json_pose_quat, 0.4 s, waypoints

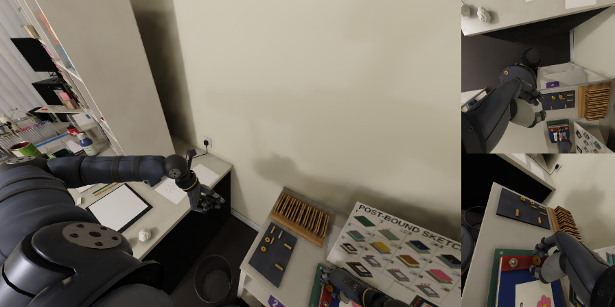R 405 -223 62, 0 0 -100, 59 80 0, 24, tips 15 28 124, 23 67 126, 6 66 125, -10 41 66, -22 39 59. L 388 235 305, 33 -81 -49, 19 -45 87, 17, tips 15 -31 125, 24 -62 126, 6 -63 125, -10 -40 66, -21 -39 60. Base. Camera 125 41 809, 67 37 -64, 48 -88 0
{"right": {"position": [0.405, -0.223, 0.062], "rotation": [0.002, 0.313, 0.950, -0.002], "gripper": 0.024, "thumb": [0.015, 0.028, 0.124], "index": [0.023, 0.067, 0.126], "middle": [0.006, 0.066, 0.125], "ring": [-0.010, 0.041, 0.066], "little": [-0.022, 0.039, 0.059]}, "left": {"position": [0.388, 0.235, 0.305], "rotation": [0.496, 0.846, 0.168, 0.098], "gripper": 0.017, "thumb": [0.015, -0.031, 0.125], "index": [0.024, -0.062, 0.126], "middle": [0.006, -0.063, 0.125], "ring": [-0.010, -0.040, 0.066], "little": [-0.021, -0.039, 0.060]}, "base": [0.000, 0.000, 0.000]}

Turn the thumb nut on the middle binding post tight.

{"right": {"position": [0.407, -0.224, 0.062], "rotation": [0.001, 0.116, 0.993, -0.006], "gripper": 0.023, "index": [0.023, 0.066, 0.126], "middle": [0.006, 0.065, 0.125]}, "left": {"gripper": 0.016, "thumb": [0.016, -0.032, 0.124]}}
